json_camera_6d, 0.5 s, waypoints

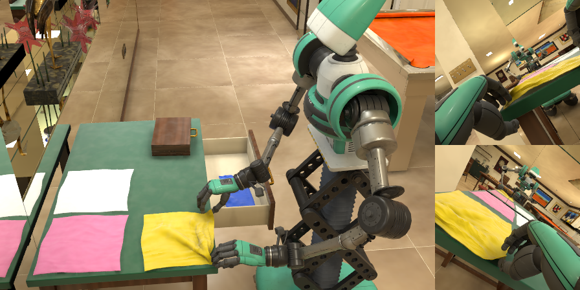R -34 221 1503, -45 83 34, -88 -33 -35, 16, tips 15 32 124, 21 62 126, 4 64 125, -12 60 122, -27 62 109. L 10 349 1345, -78 50 37, 62 63 47, 36, tips 15 -21 125, 21 -72 125, 4 -73 125, -12 -73 122, -28 -75 109. Base. Camera 1806, 0 -85 -53
{"right": {"position": [-0.034, 0.221, 1.503], "rotation": [0.176, 0.458, -0.872, -0.877, -0.329, -0.350], "gripper": 0.016, "thumb": [0.015, 0.032, 0.124], "index": [0.021, 0.062, 0.126], "middle": [0.004, 0.064, 0.125], "ring": [-0.012, 0.060, 0.122], "little": [-0.027, 0.062, 0.109]}, "left": {"position": [0.010, 0.349, 1.345], "rotation": [-0.005, -0.594, 0.805, 0.622, 0.628, 0.467], "gripper": 0.036, "thumb": [0.015, -0.021, 0.125], "index": [0.021, -0.072, 0.125], "middle": [0.004, -0.073, 0.125], "ring": [-0.012, -0.073, 0.122], "little": [-0.028, -0.075, 0.109]}, "base": [0.000, 0.000, 0.000]}

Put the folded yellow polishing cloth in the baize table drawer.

{"right": {"position": [-0.028, 0.223, 1.504], "rotation": [0.175, 0.458, -0.872, -0.877, -0.330, -0.349], "gripper": 0.000, "thumb": [0.015, 0.040, 0.124], "index": [0.021, 0.051, 0.126], "middle": [0.004, 0.054, 0.125], "ring": [-0.012, 0.049, 0.122], "little": [-0.028, 0.051, 0.110]}, "left": {"position": [0.010, 0.350, 1.344], "rotation": [-0.005, -0.594, 0.805, 0.622, 0.628, 0.467], "gripper": 0.036, "thumb": [0.015, -0.021, 0.125], "index": [0.021, -0.072, 0.126], "middle": [0.004, -0.073, 0.125], "ring": [-0.012, -0.073, 0.122], "little": [-0.028, -0.075, 0.109]}, "base": [0.000, 0.000, 0.000]}
